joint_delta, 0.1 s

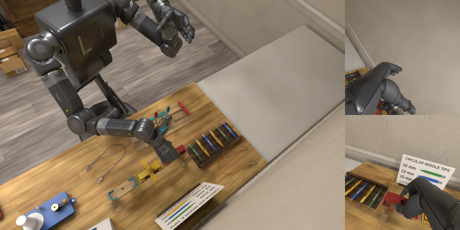R joints 50 12 -28 73 25 -70 49, 662 -106 169, 12 43 -89, 96 -27 0, 12, tips 15 28 124, 15 65 126, 6 45 64, -10 43 57, -22 41 52. L joints 62 15 -10 134 30 -96 114, 442 100 590, 51 -86 1, -86 -51 4, 96, tips 15 12 123, 21 -106 124, 4 -106 125, -13 -107 122, -28 -104 102. Torso joints 366. Base. Camera 801 -465 1142, -24 45 -86, 78 61 10

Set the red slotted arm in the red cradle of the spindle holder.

R500499496500494501501488t500506499i501494499m500500502r500500500l501500500 B500500500
